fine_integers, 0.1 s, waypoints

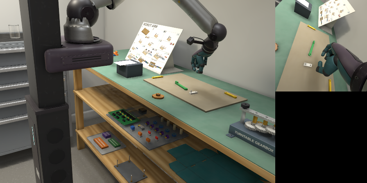R 581 -114 958, 0 0 -100, 39 92 0, 10, tips 18 29 106, 17 65 108, 6 44 74, -10 40 66, -21 39 59. Base. Camera -322 -919 1301, 54 77 -36, 83 -56 4
58128,-11357,95847,6213,30762,-32,1050,1767,2897,10612,1745,6541,10750,649,4353,7395,-1024,3992,6636,-2111,3929,5923,0,0,0

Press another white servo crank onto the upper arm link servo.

58119,-12609,91727,3088,31240,-42,1093,1771,2833,10586,1716,6579,10743,647,4348,7367,-1030,3983,6637,-2146,3939,5843,5,17,6
